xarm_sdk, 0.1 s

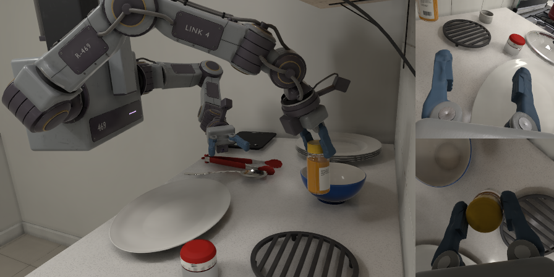R 557 -97 179, 35 25 -90, 59 -81 0, 37. L 356 12 143, 42 -89 -17, -91 -42 0, 72. Base. Camera 499 -743 382, -24 93 -26, 97 23 -8
right.set_servo_cartesian([557.3, -96.5, 179.1, 179.7, -25.7, 36.4])
right.set_gripper_position(435)
left.set_servo_cartesian([356.1, 12.4, 142.8, -179.6, -80.1, -65.3])
left.set_gripper_position(850)
base.move(0.0, 0.0, 0.0)

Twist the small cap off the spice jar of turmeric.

right.set_servo_cartesian([488.4, -80.0, 180.2, 179.6, -25.0, 40.4])
right.set_gripper_position(323)
left.set_servo_cartesian([356.4, 12.4, 142.9, -179.5, -80.0, -65.3])
base.move(0.0, 0.1, 0.0)
